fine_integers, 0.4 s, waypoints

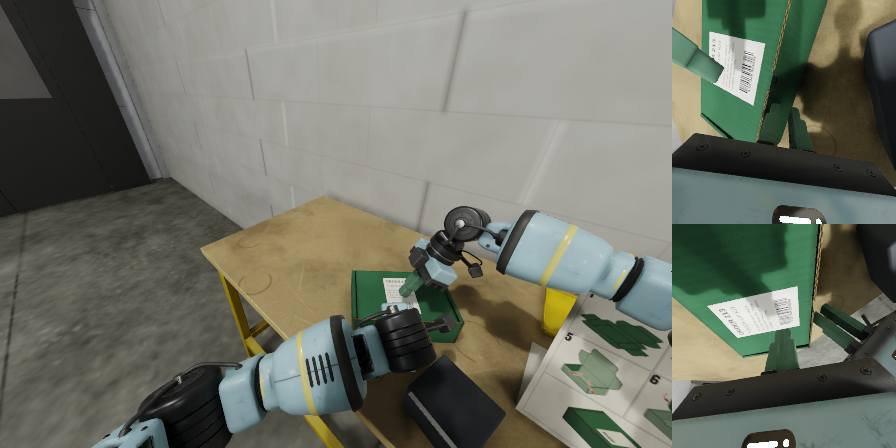R 596 -165 905, 0 46 -89, -100 -2 0, 0. L 527 -129 846, 58 -15 -80, -81 -2 -58, 14. Base. Camera 208 0 1325, 86 0 -52, 0 -100 0
59635,-16501,90457,-19762,19361,4741,0,52651,-12858,84602,-18869,19408,-7655,1398,0,0,0

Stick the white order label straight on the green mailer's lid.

59949,-16517,91597,-19789,19383,4690,38,52611,-12880,84574,-18860,19420,-7664,1400,3,-11,0
